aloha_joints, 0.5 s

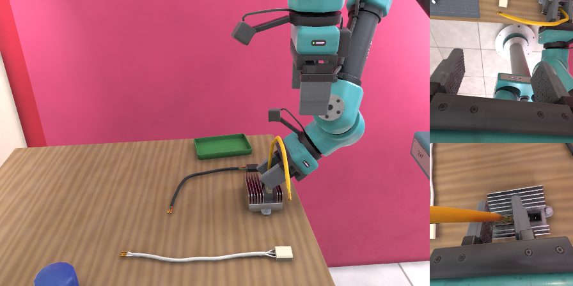R joints -38 54 104 64 -39 -51, 597 126 75, 78 10 -61, 13 -99 0, 29. L joints -11 16 101 -21 69 19, 550 291 328, 0 0 -100, 0 -100 0, 94. Camera 640 866 548, 8 -88 -47, -100 -7 -3
[-0.191, 0.272, 1.756, -0.368, 1.206, 0.340, 1.00, -0.663, 0.937, 1.814, 1.122, -0.685, -0.892, 0.31]

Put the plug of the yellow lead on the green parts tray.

[-0.191, 0.273, 1.755, -0.369, 1.207, 0.340, 1.00, -0.647, 0.858, 1.829, 1.133, -0.614, -0.927, 0.00]
